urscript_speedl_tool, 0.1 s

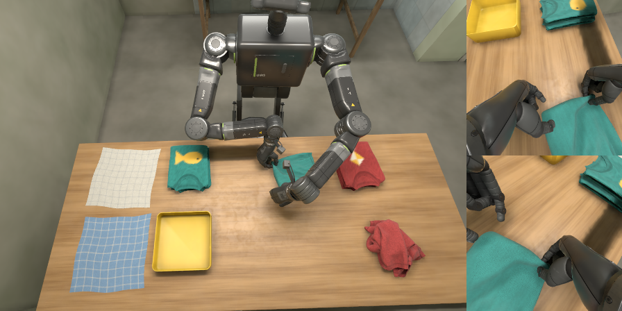R 175 1056 443, 53 83 -15, -82 46 -33, 0, tips 16 37 123, 16 56 124, 6 45 62, -10 43 56, -22 42 51. L 194 999 316, 31 83 47, 84 -47 29, 27, tips 15 -17 124, 15 -76 125, 6 -43 74, -10 -40 66, -21 -39 59. Base. Camera 1074, -1 91 42, 100 1 0

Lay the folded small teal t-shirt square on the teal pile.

speedl(in_tool([0.000, 0.000, 0.000, 0.00, 0.00, 0.00]), a=5) # right
rq_move(255) # right
set_thumb([0.000, 0.000, 0.000]) # right
set_index([0.000, 0.000, 0.000]) # right
set_middle([0.000, 0.000, 0.000]) # right
set_ring([0.000, 0.000, 0.000]) # right
set_little([0.000, 0.000, 0.000]) # right
speedl(in_tool([-0.007, 0.000, 0.010, 0.00, 0.00, 0.00]), a=5) # left
rq_move(182) # left
set_thumb([0.000, 0.000, 0.000]) # left
set_index([0.000, 0.000, 0.000]) # left
set_middle([0.000, 0.000, 0.000]) # left
set_ring([0.000, 0.000, 0.000]) # left
set_little([0.000, 0.000, 0.000]) # left
set_base([0.000, 0.000, 0.00])
